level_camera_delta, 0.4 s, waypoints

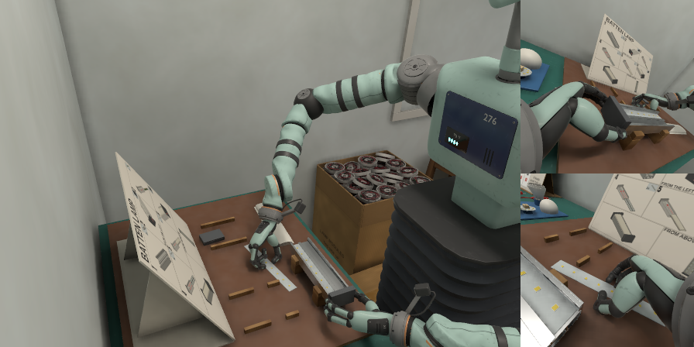R 21 705 770, 27 87 -40, -82 0 -57, 10, tips 14 23 91, 15 54 92, 5 37 57. L 174 656 618, -37 25 90, 93 2 37, 54, tips 13 -7 105, 17 -73 105, 4 -73 105. Base. Camera 1532, 0 49 87, 100 0 0

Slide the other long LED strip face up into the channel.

R499473501500500500490t500503498i501495498m500500497 L500500500500500500485t501468493i499520498m500512498 B500500500
